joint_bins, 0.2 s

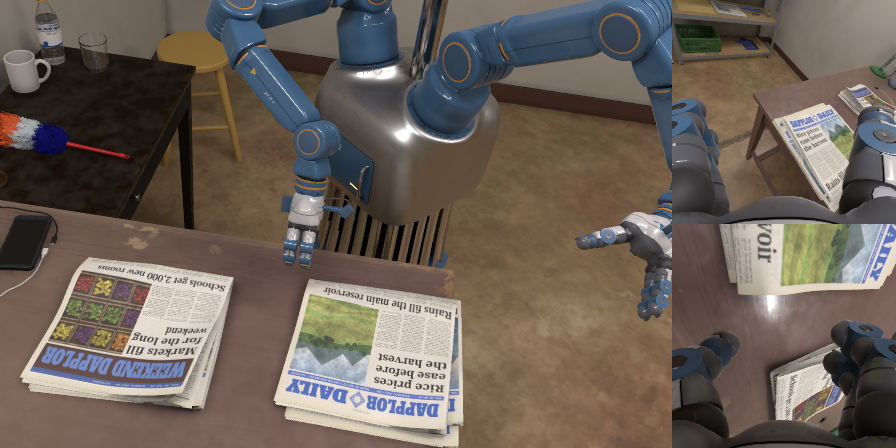R joints 3 84 45 105 -118 53 70, 426 172 877, 31 30 -90, 66 62 43, 71, tips 0 -47 116, 15 46 117, -15 46 117. L joints 86 28 -16 100 83 86 -35, 171 649 1091, 95 6 -31, 18 -91 36, 115, tips 0 72 116, 15 -71 117, -15 -71 117. Torso joints 259. Camera 1031 899 1833, -50 -53 -68, -78 62 10

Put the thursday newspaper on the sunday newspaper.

104 138 132 115 149 143 134 178 128 126 128 128 130 128 128 130 128 128 128 128 128 128 128 128 255 128 128 128 128 128 128 128 128 128 128
